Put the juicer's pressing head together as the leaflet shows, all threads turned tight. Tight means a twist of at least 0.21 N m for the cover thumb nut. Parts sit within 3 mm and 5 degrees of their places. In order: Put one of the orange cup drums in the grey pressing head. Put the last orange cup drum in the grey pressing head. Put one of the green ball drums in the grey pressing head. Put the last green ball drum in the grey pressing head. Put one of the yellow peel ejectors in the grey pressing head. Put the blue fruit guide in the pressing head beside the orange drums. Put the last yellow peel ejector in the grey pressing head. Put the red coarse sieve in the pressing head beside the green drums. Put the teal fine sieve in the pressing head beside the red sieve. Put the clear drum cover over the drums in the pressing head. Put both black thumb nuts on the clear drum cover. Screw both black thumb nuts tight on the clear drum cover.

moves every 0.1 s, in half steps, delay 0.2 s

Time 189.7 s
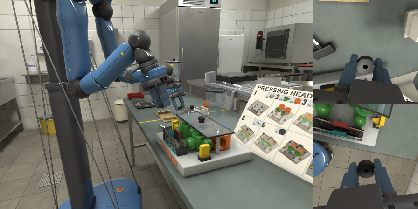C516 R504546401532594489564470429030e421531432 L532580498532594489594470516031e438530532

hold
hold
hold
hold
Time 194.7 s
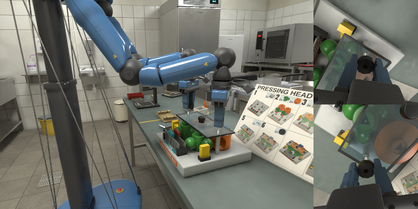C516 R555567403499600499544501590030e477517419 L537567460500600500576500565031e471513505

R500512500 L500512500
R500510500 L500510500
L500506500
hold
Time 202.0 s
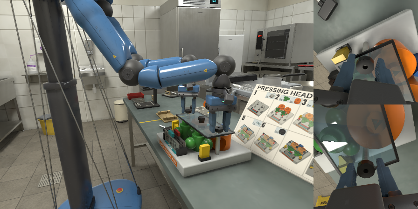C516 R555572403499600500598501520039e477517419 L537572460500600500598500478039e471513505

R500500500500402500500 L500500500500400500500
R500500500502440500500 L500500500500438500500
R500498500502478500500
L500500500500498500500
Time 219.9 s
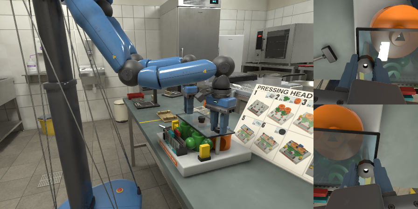C516 R555572403500600500536500407029e476518419 L537572459500600500495500400029e471513505

R502500500500606500500 L500500502500606500500
R502500500500606500500 L500500500500604500500
R500500500500606500500 L500500500500606500500
R500500498500606500500 L500500500500606500500
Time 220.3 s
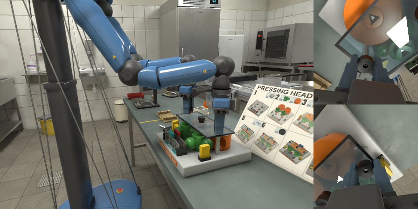C516 R555572403500600500458500409029e477517419 L537572459500600500425500434029e471513505

R500500498500606500500 L500500502500606500500
R500500498500606500500 L500500502500606500500
R500500498500606500500 L500500502500606500500
R500500498500606500500 L500500502500604500500
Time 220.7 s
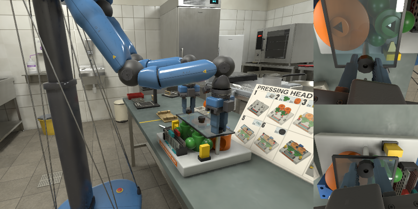C516 R555572403500600500406500467029e476518419 L537572460500600500400500509029e471513505

R500500498500608500500 L500500500500606500490
R500500498500606502500 L500500500500606500500
R500500498500606502500 L500500500500606500500
R500500498500606500500 L500500500500604500500
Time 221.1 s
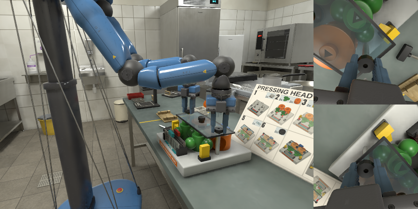C516 R555572403500600500411500546029e477517419 L537572460500600500437500578029e471513505

R500500500500606500500 L498500500500604500500
R500500500500606500500 L498500502500606500500
R500500500500598500500 L498500502500598500500
R498500500500562500500 L498500500500562500500
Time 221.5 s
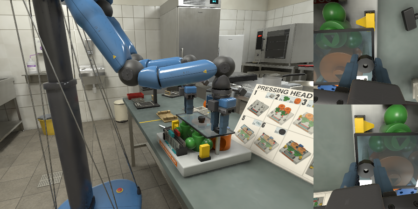C516 R555572403500600500462500593029e477517419 L537572459500600500502500600029e471513505

hold
hold
R500500500500500500500
hold
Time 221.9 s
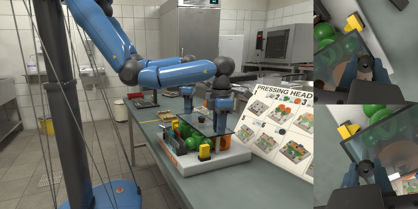C516 R555572403500600500499500600029e477517419 L537572459500600500538500592029e471513505

R500500500500500500510 L500500502500500500510
hold
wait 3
R498498500
R498498500500494500500 L498498498500492500500
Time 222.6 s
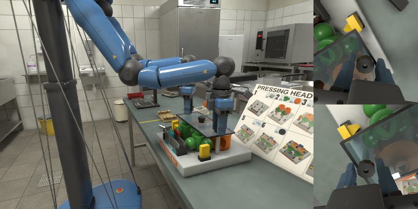C516 R555572403500600500499500600039e477517419 L537572460500600500539500592039e471513505

R500500500500458500500 L498498498500458500500
R500500500500420500500 L500500500500420500500
R500498500500406500500 L500500500500404500500
R500498500500402500500 L500500500500400500500
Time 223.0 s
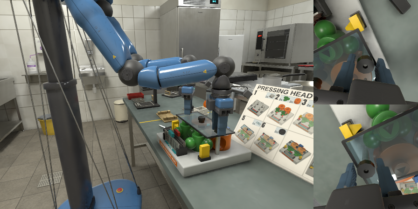C516 R555572403500600500485500599039e477517419 L537572460500600500525500597039e471513505

R500498500500400500500 L500500500500400500500
R498500500500402500500 L500500502500400500500
R498500500500402500500 L500498500500400500500
R500500500500402500500 L498498500500400500500
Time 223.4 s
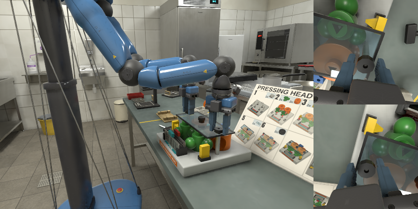C516 R555572403500600500417500555039e477517419 L537572460500600500445500583039e471513505

R500498500500402500500 L498498500500400500500
R500498502500402500500 L500500500500400500500
R500498502500402500500 L500500500500400500500
R500500500500402500500 L500500500500400500500
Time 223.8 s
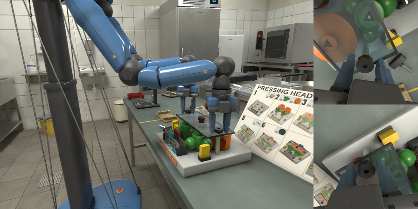C516 R555572403500600500400500493039e477517419 L537572460500600499405500531039e471513505

R498500500500402500500 L500500500500400502500
R498500500500402500500 L500500500500400502500
R500498500500402500500 L500498500500400500500
R500498500500402500500 L498498500500400500500
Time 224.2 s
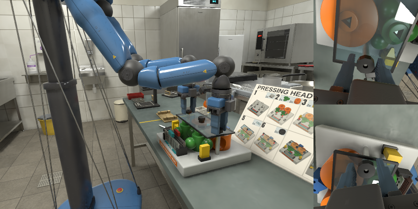C516 R555572403500600500431500427039e476518419 L537572460500600500410500457039e471513505

R500498500500400500500 L498500500500400500500
R500500500500400502500 L500500500500400500500
R500500500500402502500 L500500500500400500500
R500498500500410500500 L500498500500408500500
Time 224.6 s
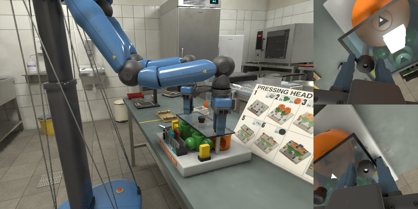C516 R555572403500600500500500400039e476518419 L537572459500600500465500406039e471513505

R500498500500444500500 L500498502500444500500
R498500500500480500500 L500500502500480500500
hold
R500500500500500500482 L500498500500500500482
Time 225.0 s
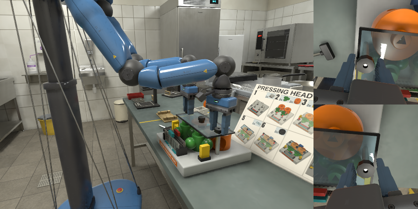C516 R555572403499600500558500419039e477517419 L537572460500600500527500404039e471513505

hold
hold
L498500500
hold
